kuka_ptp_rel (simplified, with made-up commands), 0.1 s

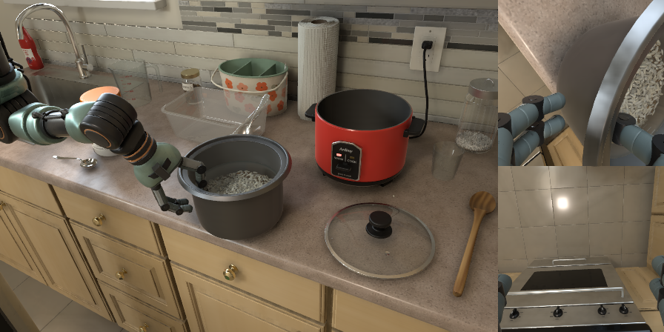R joints 57 0 58 0 -115 -90, 656 -238 289, 0 0 -100, 0 100 0, 126, tips 0 -75 146, 12 74 147, -12 74 147. L joints -19 3 123 -20 -89 -124, 370 340 92, 25 39 -88, 48 74 47, 29, tips 0 24 145, 12 -22 146, -12 -22 146. Torso joints 932. Camera 816 -122 580, -45 69 -56, 87 49 -9

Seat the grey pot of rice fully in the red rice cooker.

L: GRIP(25.8)
L: SET_thumb({thumb_x 0.0, thumb_y -4.6, thumb_z -0.1})
L: SET_index({index_x 0.0, index_y 4.6, index_z -0.1})
L: SET_middle({middle_x 0.0, middle_y 4.6, middle_z -0.1})
